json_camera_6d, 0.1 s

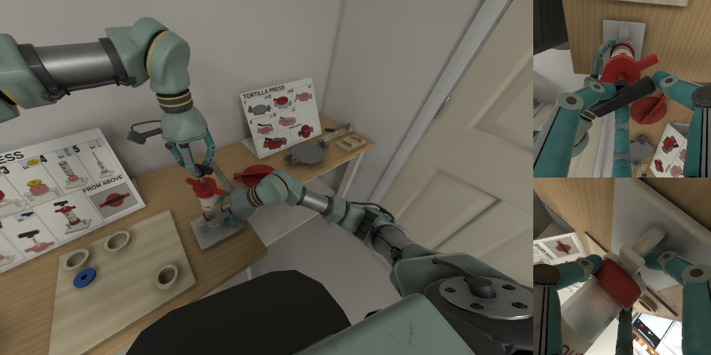R -157 122 626, -79 41 46, 25 89 -38, 61, tips 0 -33 146, 31 18 147, -37 28 148. L -171 -28 474, 0 73 69, -92 -26 28, 37, tips 0 46 148, 14 -9 148, -15 -8 147. Base. Camera 574, 0 -72 -69
{"right": {"position": [-0.157, 0.122, 0.626], "rotation": [0.564, 0.187, 0.804, 0.246, 0.892, -0.380], "gripper": 0.061, "thumb": [0.000, -0.033, 0.146], "index": [0.031, 0.018, 0.147], "middle": [-0.037, 0.028, 0.148]}, "left": {"position": [-0.171, -0.028, 0.474], "rotation": [-0.382, 0.637, -0.669, -0.924, -0.261, 0.279], "gripper": 0.037, "thumb": [0.000, 0.046, 0.148], "index": [0.014, -0.009, 0.148], "middle": [-0.015, -0.008, 0.147]}, "base": [0.000, 0.000, 0.000]}

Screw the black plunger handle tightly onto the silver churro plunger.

{"right": {"position": [-0.157, 0.122, 0.626], "rotation": [0.565, 0.184, 0.805, 0.247, 0.892, -0.378], "gripper": 0.046, "thumb": [0.000, -0.018, 0.140], "index": [0.031, 0.018, 0.147], "middle": [-0.019, 0.011, 0.144]}, "left": {"position": [-0.172, -0.028, 0.476], "rotation": [-0.787, 0.423, -0.448, -0.616, -0.541, 0.572], "gripper": 0.022, "thumb": [0.000, 0.044, 0.147], "index": [-0.002, -0.004, 0.141], "middle": [0.001, -0.006, 0.141]}, "base": [0.000, 0.000, 0.000]}
